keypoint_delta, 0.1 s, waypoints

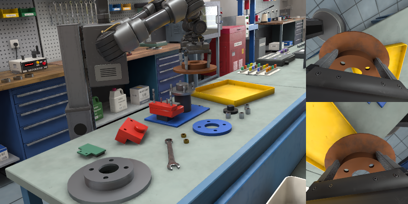R 217 296 1605, -3 99 11, -99 -1 -15, 110. L 200 295 1711, 0 99 -12, 99 2 16, 110. Base. Camera 459, -2 29 96, 100 7 0

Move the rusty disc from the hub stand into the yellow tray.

R521501494496497512505500514 L523501480502497487510501490 B500500500
